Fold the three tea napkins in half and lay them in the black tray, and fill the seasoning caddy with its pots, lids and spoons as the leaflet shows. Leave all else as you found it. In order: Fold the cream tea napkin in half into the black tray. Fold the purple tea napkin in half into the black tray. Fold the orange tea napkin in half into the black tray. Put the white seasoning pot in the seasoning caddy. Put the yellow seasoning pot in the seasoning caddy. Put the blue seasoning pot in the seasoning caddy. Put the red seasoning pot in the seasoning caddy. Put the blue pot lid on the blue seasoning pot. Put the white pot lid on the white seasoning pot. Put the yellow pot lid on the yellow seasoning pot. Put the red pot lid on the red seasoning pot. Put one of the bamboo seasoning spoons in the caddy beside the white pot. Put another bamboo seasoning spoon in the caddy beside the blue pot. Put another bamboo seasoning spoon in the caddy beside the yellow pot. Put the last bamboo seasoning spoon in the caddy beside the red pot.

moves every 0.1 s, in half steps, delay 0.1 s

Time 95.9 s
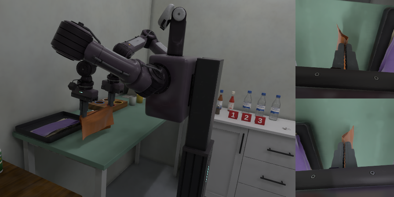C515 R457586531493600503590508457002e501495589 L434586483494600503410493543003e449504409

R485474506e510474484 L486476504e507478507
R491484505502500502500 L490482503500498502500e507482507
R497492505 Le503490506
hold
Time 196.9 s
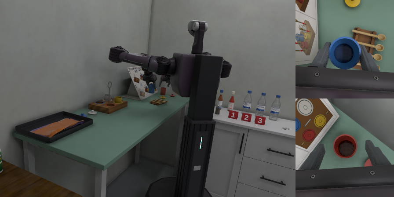C515 R549602775483584552595500532080e623523702 L518592701529583547586500449053e452524610

R500536510
R501534506
R501524504
R501516502
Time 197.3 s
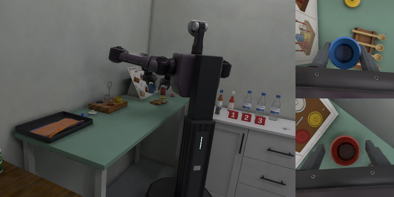C515 R548610777483584552595500532080e620528702 L518592701529583547586500449053e452524610

R502506500
hold
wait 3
R504498499
R507498498
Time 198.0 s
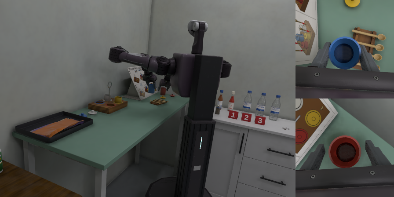C515 R548612778483584552595500532080e619530702 L518592701529583547586500449053e452524610

hold
hold
hold
R502498499500500500460
R502498499500500500460
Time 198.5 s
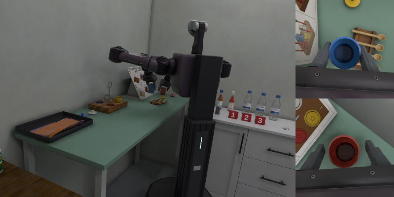C515 R548612778483584552595500532080e620530702 L518592701529583547586500449053e452524610

R502498499500500500460
R503498497
hold
R503498497500500500460
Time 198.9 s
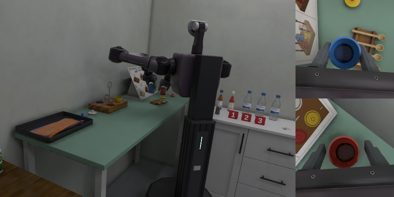C515 R548612778483584552595500532068e619530702 L518592701529583547586500449053e452524610

R504498499500500500460
R502498499500500500490
R502498499500500500490
R503498497500500500490
hold
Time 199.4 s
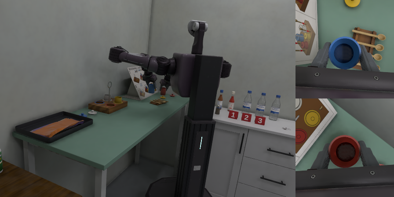C515 R548612778483584552595500532053e619530702 L518592701529583547586500449053e452524610

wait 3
R503492497
R503486497
R503478497
R503472497
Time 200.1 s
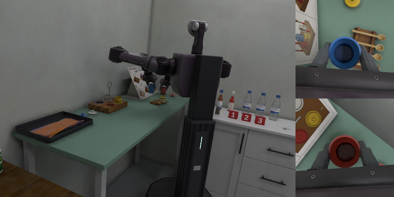C515 R548610778483584552595500532053e619529702 L518592701529583547586500449053e452524610

R503466495
R504464493
R506462491
R509462490
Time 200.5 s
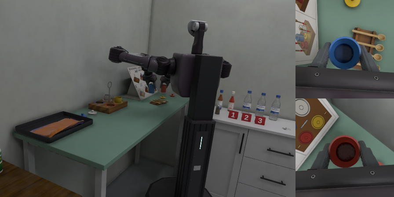C515 R548603777483584552595500532053e621525702 L518592701529583547586500449053e452524610

R512466482
R522466477
R530470468
R538472464
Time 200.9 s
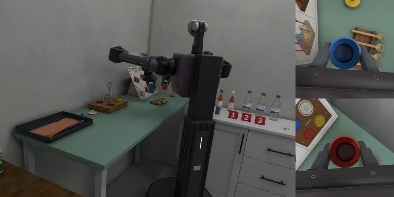C515 R551596773483584552595500532053e626521702 L518592701529583547586500448053e452524610

R540478462
R540480460
R538488460
R536492461
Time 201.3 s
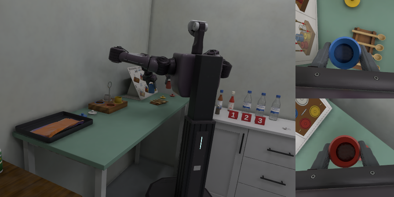C515 R560592765483584552595500532053e637516701 L518592701529583547586500448053e452524610

R534496461
R532494462
R530494462e531490493
R530496460
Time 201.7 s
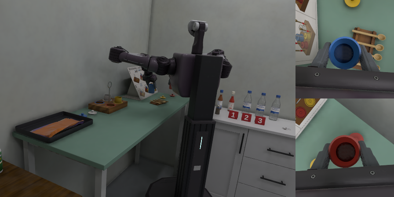C515 R566591757483584552595500532053e647515700 L518592701529583547586500448053e452524610

R530498460
R530498460
R531496458
R531496456
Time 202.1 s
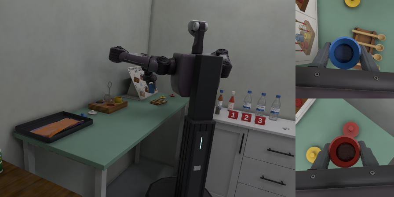C515 R573591748483584552595500532053e654513698 L518592701529583547586500449053e452524610

R529498456
R527498457
R526498459
R526498459e523494489
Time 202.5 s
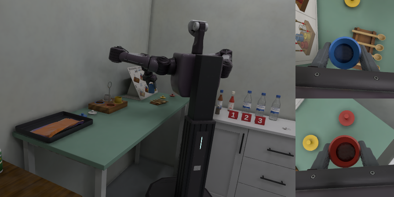C515 R578590739483584552595500532053e661513696 L518592701529583547586500448053e452524610

R524498459
R522498462
R519498465
R518498467
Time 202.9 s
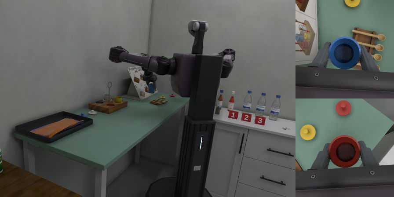C515 R583590731483584552595500532053e666512694 L518592701529583547586500448053e452524610

R517498473
R513498479
R511500482
R508500485
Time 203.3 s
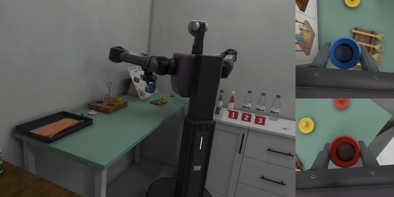C515 R586590726483584552595500532053e669512692 L518592701529583547586500449053e452524610

R504498491
hold
hold
hold
R502498499
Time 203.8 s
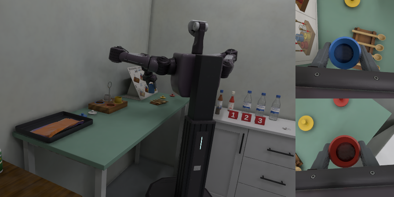C515 R587590724483584552595500532053e669512692 L518592701529583547586500449053e452524610

hold
B499501505
B498504515
B496506526
B494509535
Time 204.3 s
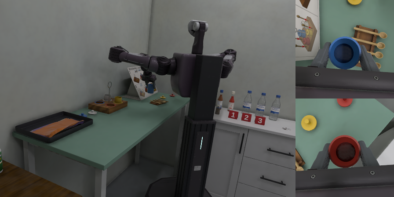C515 R583590724481584551594500534053e667512693 L515592699527584548587500451053e452524607

B492511544
B491513553
B489514560
B488516566
